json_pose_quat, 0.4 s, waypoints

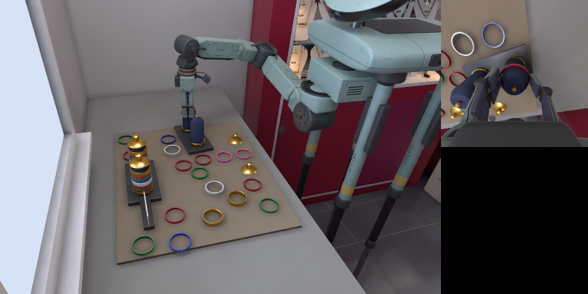R 639 -225 118, 0 0 -100, -18 -98 0, 58. Base. Camera 811 860 691, -23 -79 -56, -97 25 4
{"arm": {"position": [0.639, -0.225, 0.118], "rotation": [0.001, -0.996, 0.092, 0.000], "gripper": 0.058}, "base": [0.000, 0.000, 0.000]}

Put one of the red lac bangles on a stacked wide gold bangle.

{"arm": {"position": [0.639, -0.225, 0.060], "rotation": [0.002, -0.996, 0.092, 0.000], "gripper": 0.048}}
